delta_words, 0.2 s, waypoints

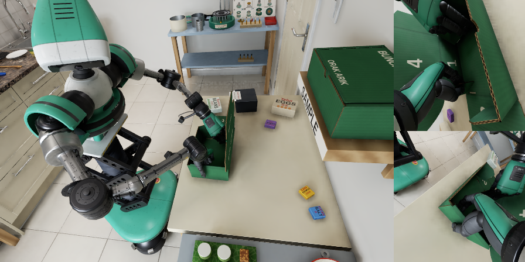R -57 747 546, 14 97 -21, 1 21 98, 42, tips 15 25 124, 23 84 125, 6 79 125, -10 41 63, -22 39 57. L 35 736 720, 49 84 23, -28 -10 96, 0, tips 15 -39 123, 23 -52 124, 6 -50 125, -10 -43 56, -22 -42 51. Base. Camera 784, -8 69 72, 99 11 0

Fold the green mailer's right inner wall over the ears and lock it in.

R left 1 down 1 near 6 tipaway 2 ccw 1 close 15t500500500i501492500m500497500r500500500l501500500 L right 2 down 6 away 3 tipaway 0t507470485i498512495m498517490r500500500l501500500 B500500500
